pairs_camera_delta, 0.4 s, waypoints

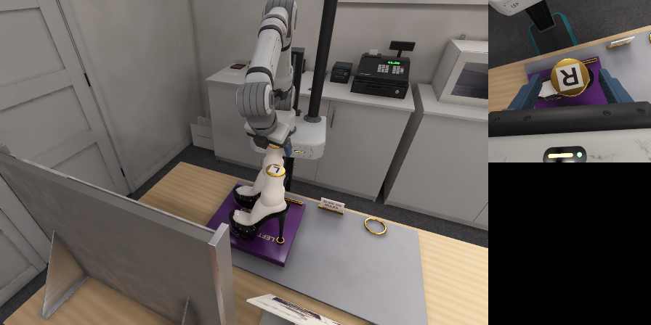R 88 -44 744, 29 41 87, 83 35 -44, 82. Base. Camera 702, -2 -81 -59

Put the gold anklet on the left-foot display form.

position x=+34 y=-28 z=+46 rotation rx=-13.0 ry=-7.3 rz=+0.7 grip=+8
